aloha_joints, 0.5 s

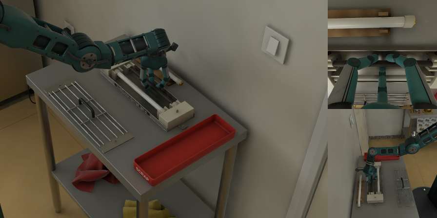R joints 23 42 44 38 -71 106, 603 -150 32, 0 0 -100, -73 -68 0, 22, tips 0 -20 153, 18 10 153, -15 9 157. Torso joints 714. Base. Camera -585 -931 1228, 63 38 -68, 55 -83 4
[0.399, 0.732, 0.762, 0.668, -1.245, 1.858, 0.15, 0.000, -0.020, 0.153, 0.018, 0.010, 0.153, -0.015, 0.009, 0.157, 0.714, 0.000, 0.000, 0.000]

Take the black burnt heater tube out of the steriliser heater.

[0.398, 0.711, 0.894, 0.648, -1.332, 1.927, 0.04, 0.000, -0.016, 0.152, 0.014, 0.008, 0.151, -0.004, 0.002, 0.153, 0.714, 0.000, 0.000, 0.000]
